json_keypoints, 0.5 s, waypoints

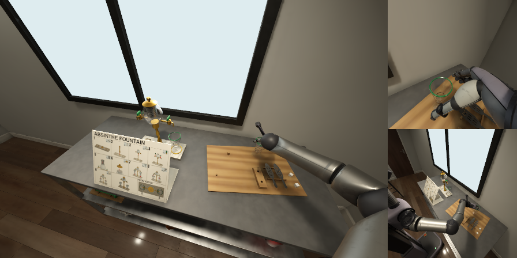R 620 -380 189, 61 11 -78, 18 -98 1, 81, tips 13 -10 103, 18 89 104, 3 90 105, -11 90 102. Base. Head 0 41. Camera 135 -3 691, 76 0 -66, 0 -100 0
{"arm": {"points": [547.0, -393.1, 282.9, 611.0, -330.6, 188.4, 629.5, -429.5, 189.1], "thumb": [13.1, -10.1, 103.4], "index": [17.9, 88.9, 104.3], "middle": [3.0, 89.5, 105.4], "ring": [-10.7, 90.4, 102.3]}, "base": [0.0, 0.0, 0.000], "head": [-0.004, 0.714]}

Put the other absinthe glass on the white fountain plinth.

{"arm": {"points": [544.4, -427.6, 287.7, 606.5, -368.7, 189.6, 619.0, -468.5, 189.2], "thumb": [13.2, -10.0, 103.6], "index": [17.9, 89.8, 104.1], "middle": [3.0, 89.7, 105.4]}}
